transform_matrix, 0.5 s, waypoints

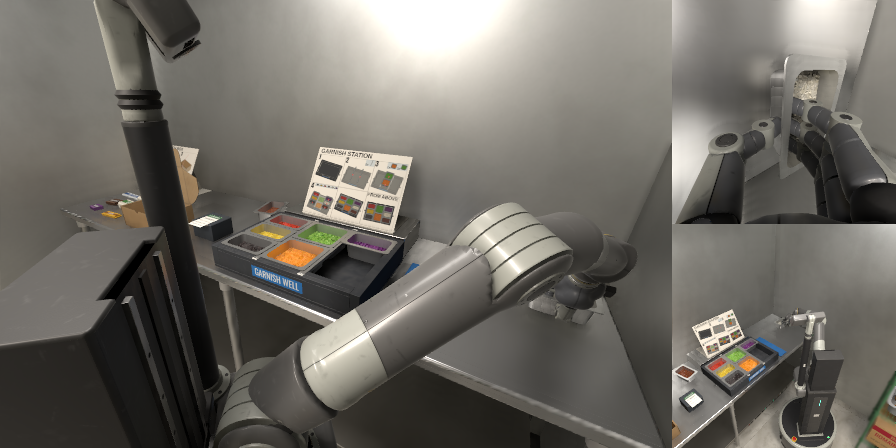R 835 200 57, 43 41 -80, 58 56 59, 0, tips 0 -12 175, 30 10 178, 0 10 178, -30 10 178. Base. Camera 88 -297 572, 21 89 -40, 97 -23 1
matrix: -0.695 0.578 0.428 0.835 0.719 0.559 0.413 0.200 -0.001 0.594 -0.804 0.057; gripper: 0.000; thumb: 0.000 -0.012 0.175; index: 0.030 0.010 0.178; middle: 0.000 0.010 0.178; ring: -0.030 0.010 0.178
base: 0.000 0.000 0.000

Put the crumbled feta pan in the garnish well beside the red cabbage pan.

matrix: -0.696 0.590 0.410 0.835 0.718 0.570 0.398 0.206 0.001 0.571 -0.821 0.144; thumb: 0.000 0.014 0.161; index: 0.030 -0.004 0.171; middle: 0.000 -0.004 0.172; ring: -0.030 -0.006 0.171
